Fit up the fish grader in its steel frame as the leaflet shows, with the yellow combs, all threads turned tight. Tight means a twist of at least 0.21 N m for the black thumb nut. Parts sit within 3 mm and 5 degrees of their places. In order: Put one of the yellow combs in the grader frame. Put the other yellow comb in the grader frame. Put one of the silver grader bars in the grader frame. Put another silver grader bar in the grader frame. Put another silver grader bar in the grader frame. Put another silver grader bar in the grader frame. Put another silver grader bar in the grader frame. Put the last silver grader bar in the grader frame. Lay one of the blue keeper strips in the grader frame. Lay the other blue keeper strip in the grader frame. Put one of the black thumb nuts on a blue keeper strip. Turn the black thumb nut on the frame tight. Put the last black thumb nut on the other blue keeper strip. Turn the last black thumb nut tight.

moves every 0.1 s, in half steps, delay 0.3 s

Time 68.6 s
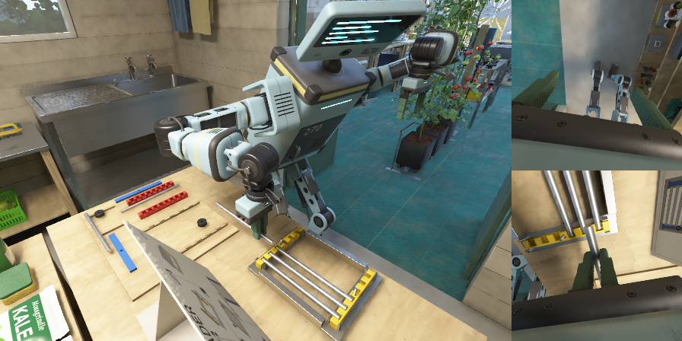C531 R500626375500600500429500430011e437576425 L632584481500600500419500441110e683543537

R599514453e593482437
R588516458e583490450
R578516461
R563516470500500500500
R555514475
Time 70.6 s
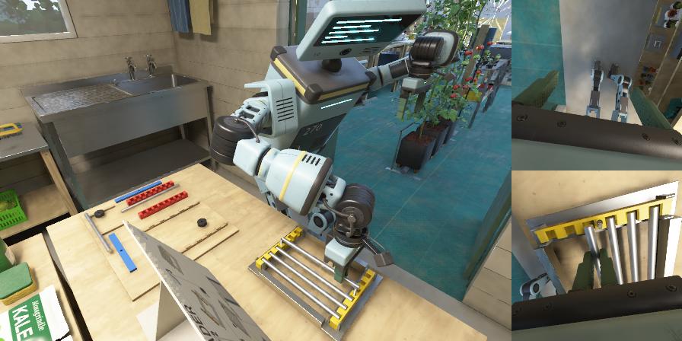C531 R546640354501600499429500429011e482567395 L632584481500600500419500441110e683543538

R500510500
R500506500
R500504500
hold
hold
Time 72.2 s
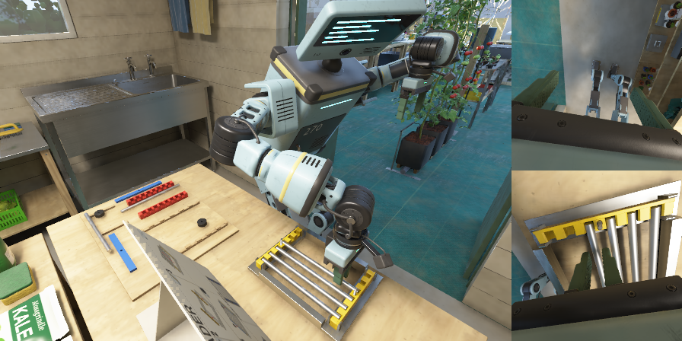C531 R546639354502600499429501429018e482567395 L632584481500600500419500441110e683543538

R407466529
R392486534e399522548
R386498537
R384500537
R384500537
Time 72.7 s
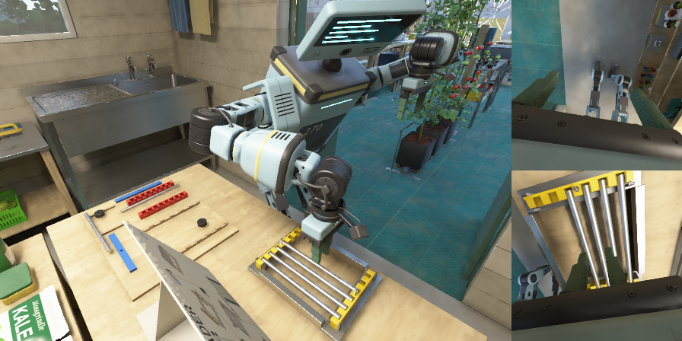C531 R527625360501600499429500429026e462564403 L632584481500600500419500441110e683543538

R384500537
R384500537
R384500535
R384500535e447544585
R384498535
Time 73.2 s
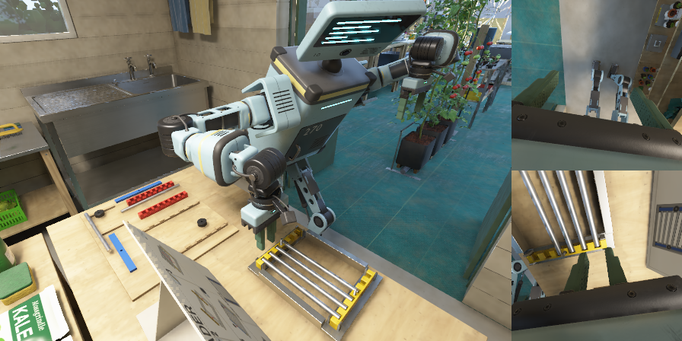C531 R494625370501600499429500429026e438577424 L632584481500600500419500441110e683543538

R382500535
R384500535500502500500
R384500535e476514576
R384500535e479496572
R382500535e483494567
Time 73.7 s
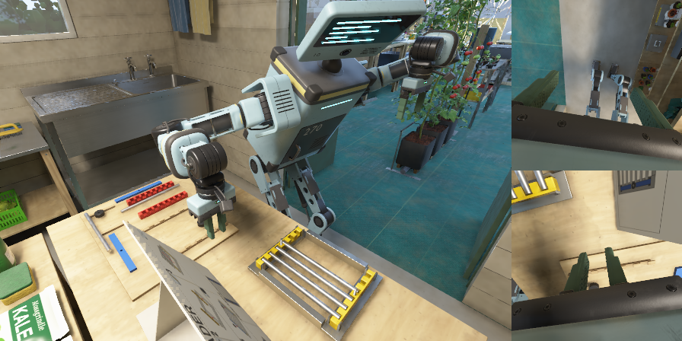C531 R465626379501600499429500430026e428586443 L632584481500600500419500441110e683543538

R382500535e486484561
R382498535e489480555
R384498535500502502500
R382500535
R382500537502500502500
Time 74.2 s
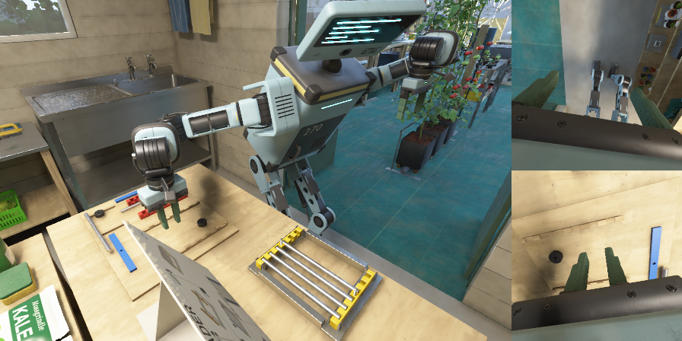C531 R433626389501600499429501430026e423587463 L632584481500600500419500441110e683543538

R380502536
R380504534
R386506533
R392508532
R403512529
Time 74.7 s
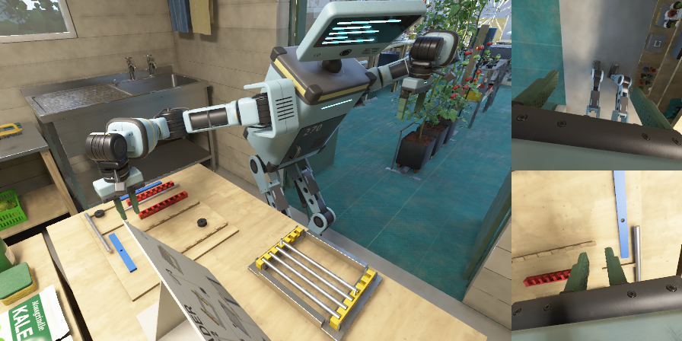C531 R400626400501600500428501430026e422585472 L632584481500600500419500441110e683543538

R411514525
R424514521500502504500
R436512516
R449510511500500502500
R461508508
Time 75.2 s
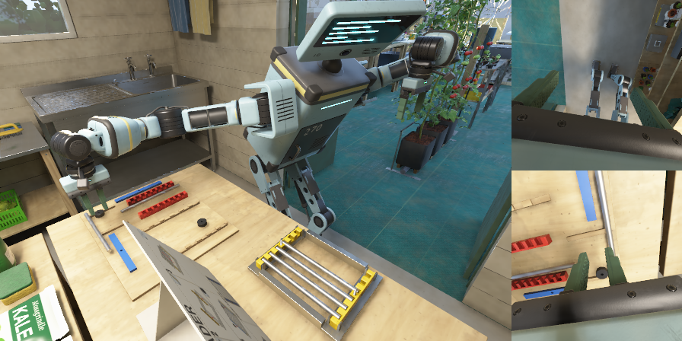C531 R373629408501600500428501431026e422583468 L632584481500600500419500441110e683543537

R475504506
hold
R498500500
hold
hold
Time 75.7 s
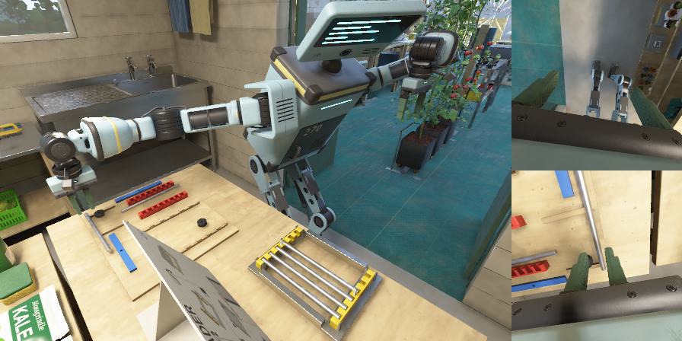C531 R363631412500600500428500431026e422580460 L632584481500600500419500441110e683543537

R500516498
R500534498
R500544498
R500546500
R500540502
R502532502
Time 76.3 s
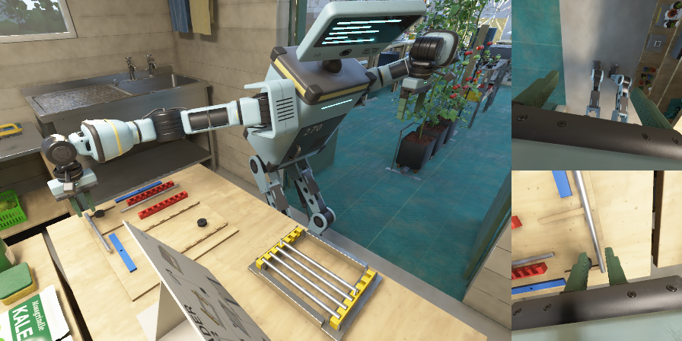C531 R362635411500600500428500431026e423582460 L632584481500600500419500441110e683543537

R500524500
R500516500
R500508500
R500502500
hold
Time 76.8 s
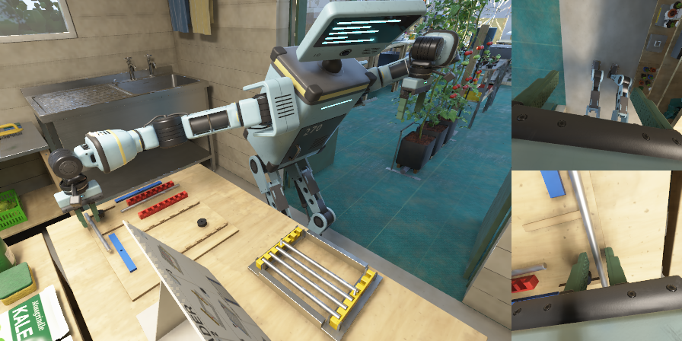C531 R363645412500600500428500431026e423587459 L632584481500600500419500441110e683543537

R500500500500498500474
R500500500
hold
hold
hold
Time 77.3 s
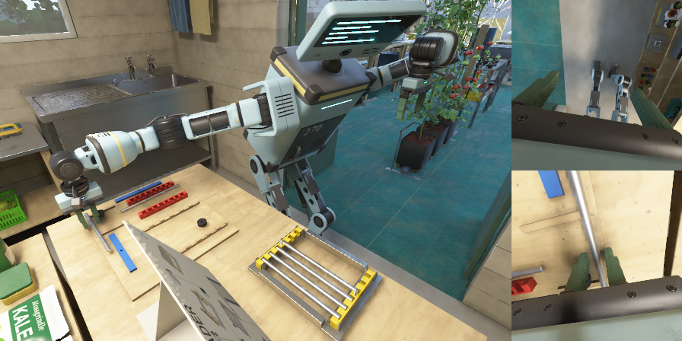C531 R363646411500600500428500430012e423587459 L632584481500600500419500441110e683543537

hold
R500480500
R500460500
R504442498
R514432497
R541434492
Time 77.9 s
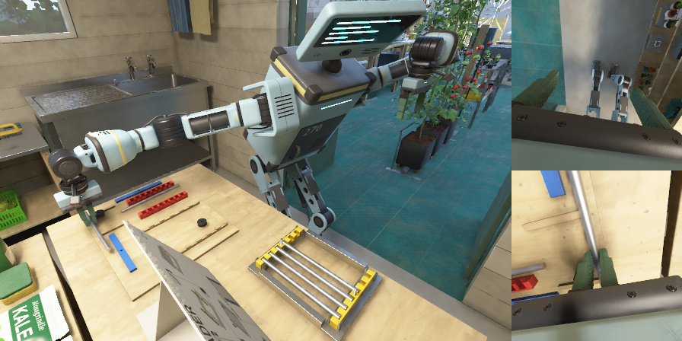C531 R362643411500600500428500430011e423587459 L632584481500600500419500441110e683543537

R567444489
R592466485
R608490480
R617502477
R621502476
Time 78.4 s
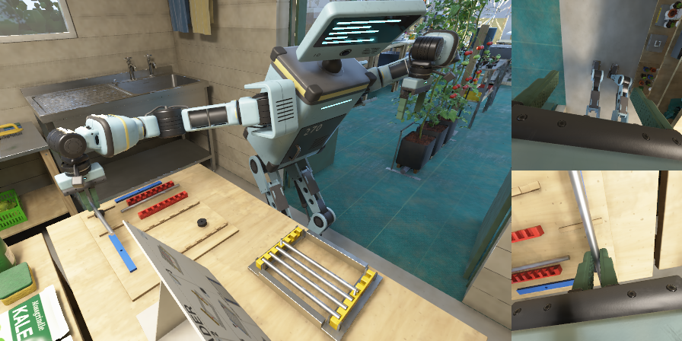C531 R373626409499600500428499430011e422582468 L632584481500600500419500441110e683543537

R621502478
R621502478e502510504
R623502478
R621502478e499494490
R623502476500498496500e498484478
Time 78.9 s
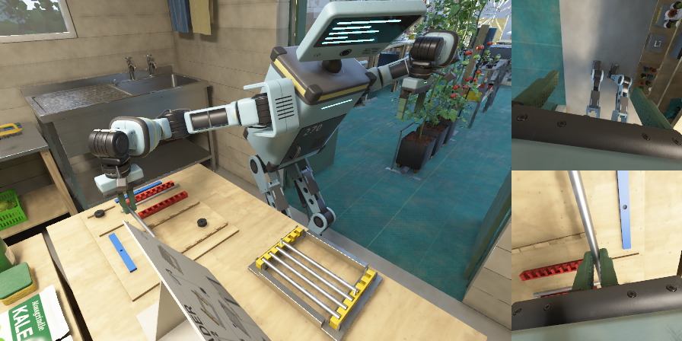C531 R404626403499600500428499430011e422588477 L632584481500600500419500441110e683543537

R621502476e499490466
R621502476e500494456
R621502478
R621500478
R621500476
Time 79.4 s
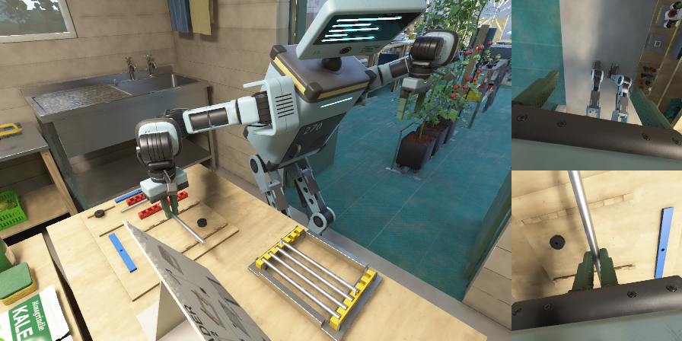C531 R440626396499600500429500430011e422586470 L632584481500600500419500441110e683543538

R619500477
R619500477
R617500477
R619500477
R617502477
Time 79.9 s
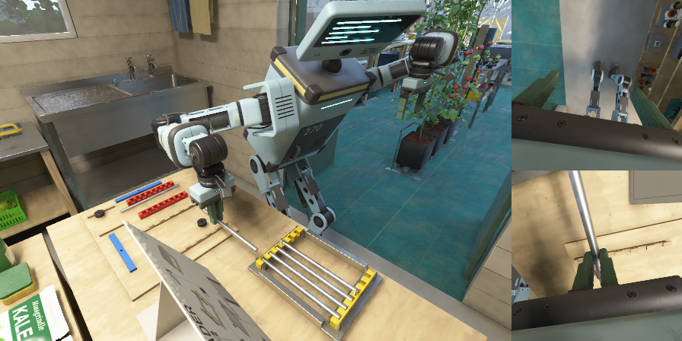C531 R470626391499600500429500430011e424584454 L632584481500600500419500441110e683543537

R615506477
R609510478
R604514480500498500500
R592514483
R580514484
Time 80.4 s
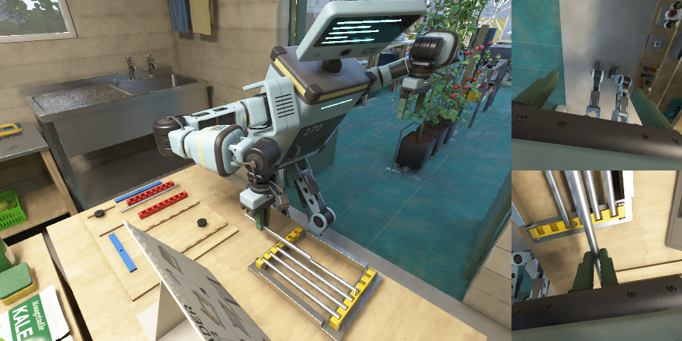C531 R505627384500600500429500430011e439575423 L632584481500600500419500441110e683543537

R568514487
R557514490
R545510490
R533508493
R518504498e513504489
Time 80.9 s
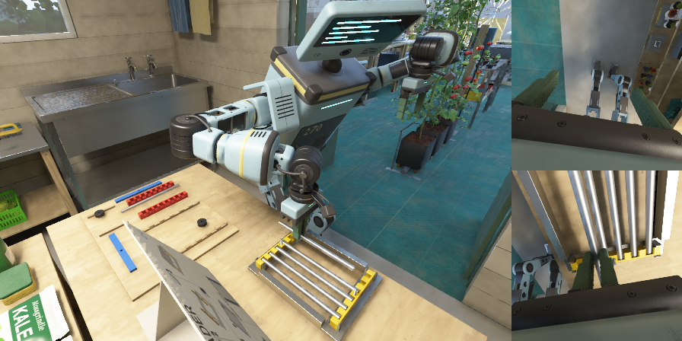C531 R526632380499600500429500429011e455569408 L632584481500600500419500441110e683543537

R506502499
hold
hold
R500512500498500498500
R498526498
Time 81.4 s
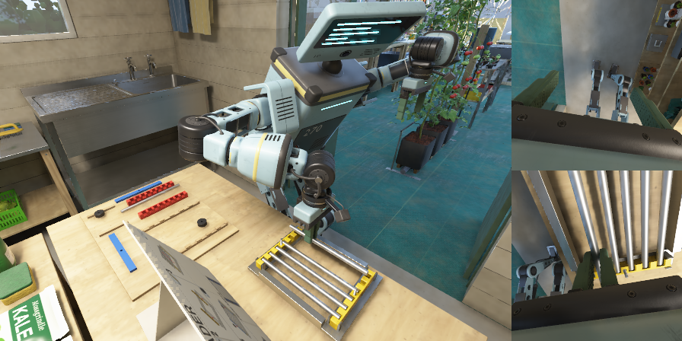C531 R531633379500600500429500429011e459569405 L632584481500600500419500441110e683543537

R498532498
R500530500e502498498
R500522502e502496498
R500514500
R500512500
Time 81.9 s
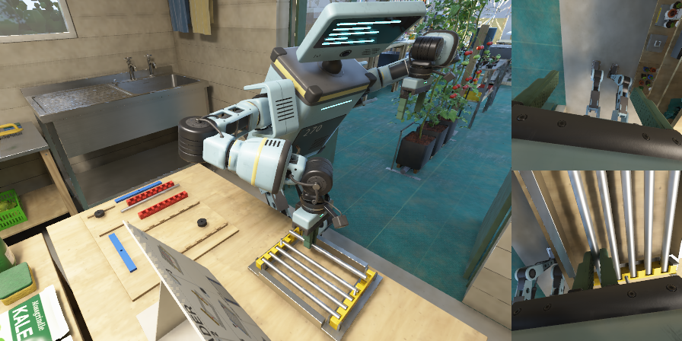C531 R531639378500600500429500429011e459570405 L632584481500600500419500441110e683543537

R500512500
R500512500
R500510500
R500506500
R500504500
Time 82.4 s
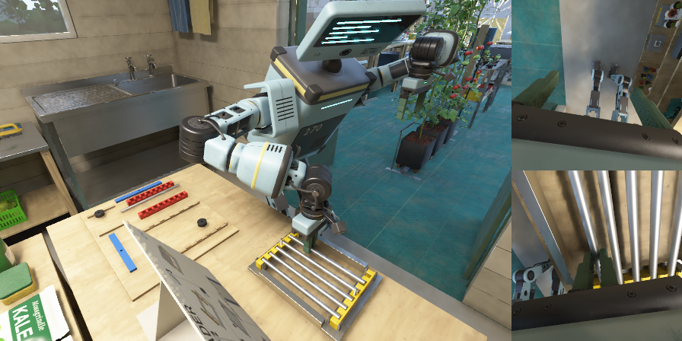C531 R531642378500600500429500429011e460570404 L632584481500600500419500441110e683543537

hold
hold
R500502500500500498510
R500502500500500498507
hold
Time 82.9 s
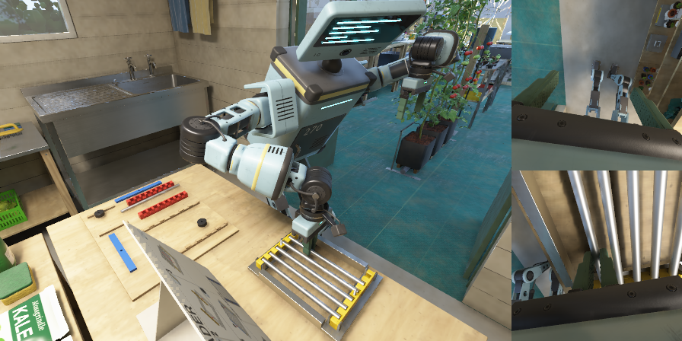C531 R531644378500600500430500429011e460570404 L632584481500600500419500441110e683543538

hold
R500488500
R500470500
R496450500498498500500
R488434501500494500500
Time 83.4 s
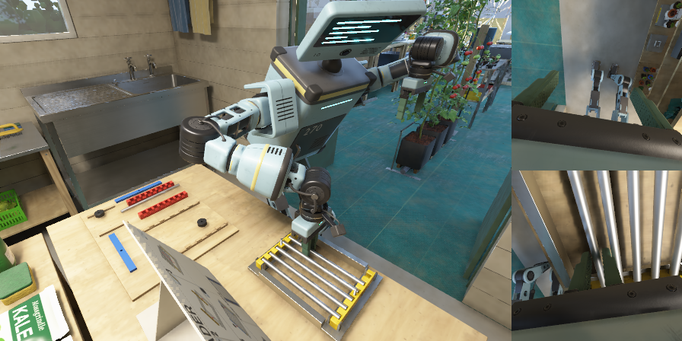C531 R531643378501600500429501429018e460570404 L632584481500600500419500441110e683543537

R463436504500488500482
R429454509500480500500
R400474516500472500500
R385490521500466500500
R383498527500462502500
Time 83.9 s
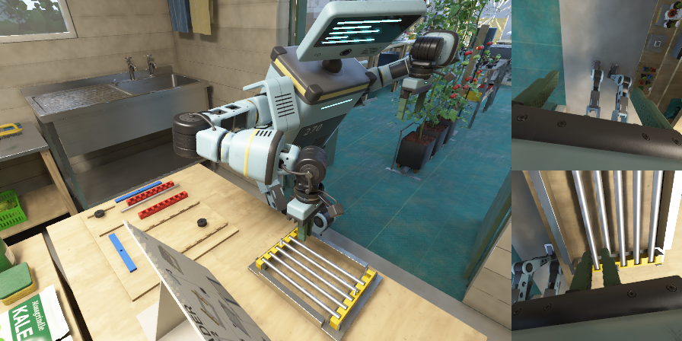C531 R525629379501600499435500424008e455568408 L632584481500600500419500441110e683543538

R382500533500462502500e430548598
R383500541502462500500
R387500547502462502500
R392500554500460502500
R395500562500460500500e468536621
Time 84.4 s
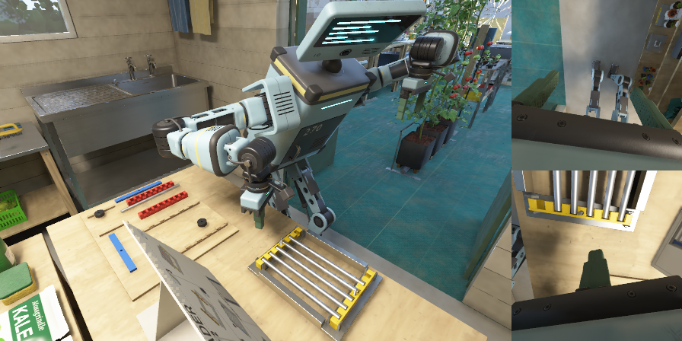C531 R493627387501600500463500407000e434580431 L632584481500600500419500441110e683543537

R399500568500462500500e474506626
R400500575500462502500e484496627
R404498579500460502500
R409500584500460500500
R415500588500460500500
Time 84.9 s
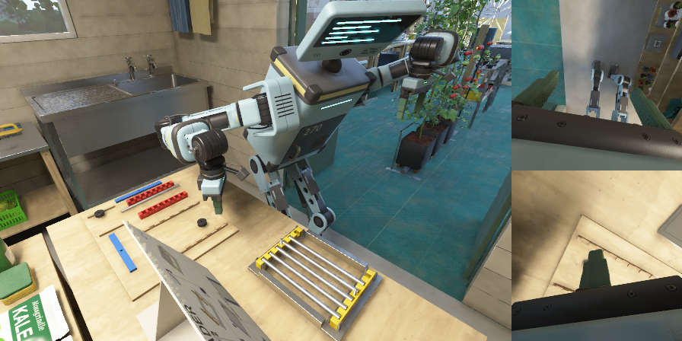C531 R464627403501600500498500400000e423589463 L632584481500600500419500441110e683543538

R421500593500460502500
R428500597500462502500
R434502600502462500500
R440504603502462500500
R450510602500462500500
